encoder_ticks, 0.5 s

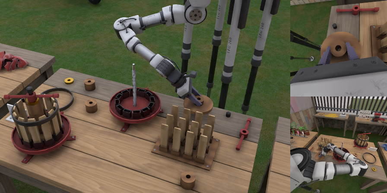R joints 43 76 -108 131 -76 56 -56, 437 257 91, -49 51 -71, 72 69 0, 45. Torso joints 665. Base. Camera 1329 1016 1016, -48 -62 -62, -79 61 -1
2542,2917,818,3535,1182,2683,1409,45,665,0,0,2048

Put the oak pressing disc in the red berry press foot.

2791,2985,909,3581,1362,2850,1232,35,665,0,0,2048
